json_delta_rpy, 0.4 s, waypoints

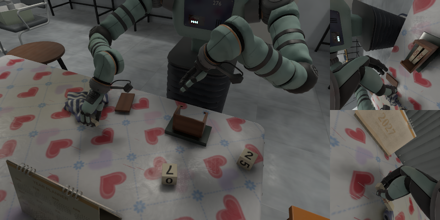R 612 -218 54, -5 -14 -99, 99 -17 -3, 9, tips 13 28 105, 17 50 105, 4 49 106. L 482 39 191, 38 -52 -77, 93 22 31, 44, tips 13 -11 105, 18 -67 106, 3 -68 105. Base. Camera 963 171 530, -70 -28 -66, -39 92 3

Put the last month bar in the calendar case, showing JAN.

{"right": {"position": {"x": -13.7, "y": 43.7, "z": 81.0}, "rotation": {"roll": 29.5, "pitch": 0.4, "yaw": 7.3}, "grip": 0.00, "thumb": {"thumb_x": 0.5, "thumb_y": 13.0, "thumb_z": -3.9}, "index": {"index_x": -0.4, "index_y": -6.8, "index_z": -2.5}, "middle": {"middle_x": -0.1, "middle_y": -5.8, "middle_z": -2.4}}, "left": {"position": {"x": 38.6, "y": -32.7, "z": 51.5}, "rotation": {"roll": -31.2, "pitch": 1.1, "yaw": -1.5}, "grip": 0.55, "thumb": {"thumb_x": 0.1, "thumb_y": 0.2, "thumb_z": 0.0}, "index": {"index_x": 0.0, "index_y": -0.1, "index_z": 0.0}, "middle": {"middle_x": 0.0, "middle_y": -0.1, "middle_z": 0.0}}, "base": {"forward": -0.1, "left": 0.0, "turn_left": 0.0}}
